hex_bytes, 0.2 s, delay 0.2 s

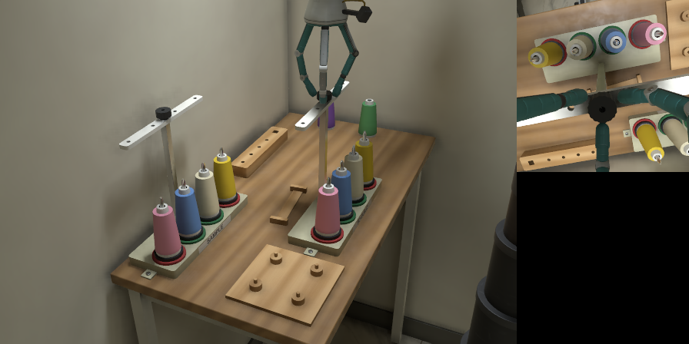R 116 434 1068, -1 100 -1, -93 -1 -36, 37, tips 0 -25 200, 21 12 199, -22 12 200. Base. Camera 714, -2 50 87, 100 4 0

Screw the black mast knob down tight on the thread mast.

80180680480A7F82B7C9F800800800800800800800800800800800800
